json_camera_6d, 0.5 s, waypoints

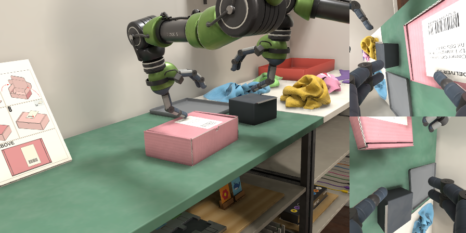R 210 -117 1160, -53 60 60, -60 -76 24, 66, tips 0 -42 145, 12 41 147, -12 41 147. L 48 -52 1126, 70 46 55, -48 87 -11, 81, tips 0 52 145, 12 -46 146, -12 -47 147. Base. Camera 1189, -6 -96 -26
{"right": {"position": [0.210, -0.117, 1.160], "rotation": [-0.601, 0.235, -0.764, -0.601, -0.763, 0.239], "gripper": 0.066, "thumb": [0.000, -0.042, 0.145], "index": [0.012, 0.041, 0.147], "middle": [-0.012, 0.041, 0.147]}, "left": {"position": [0.048, -0.052, 1.126], "rotation": [0.528, 0.186, -0.828, -0.481, 0.870, -0.111], "gripper": 0.081, "thumb": [0.000, 0.052, 0.145], "index": [0.012, -0.046, 0.146], "middle": [-0.012, -0.047, 0.147]}, "base": [0.000, 0.000, 0.000]}

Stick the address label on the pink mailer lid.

{"right": {"position": [0.210, -0.117, 1.159], "rotation": [-0.601, 0.236, -0.764, -0.601, -0.763, 0.238], "gripper": 0.067, "thumb": [0.000, -0.043, 0.145], "index": [0.012, 0.042, 0.147], "middle": [-0.012, 0.040, 0.146]}, "left": {"position": [-0.033, -0.061, 1.061], "rotation": [0.520, 0.187, -0.833, -0.475, 0.874, -0.101], "gripper": 0.066, "thumb": [0.000, 0.042, 0.146], "index": [0.012, -0.038, 0.146], "middle": [-0.012, -0.039, 0.147]}, "base": [-0.001, 0.000, 0.001]}
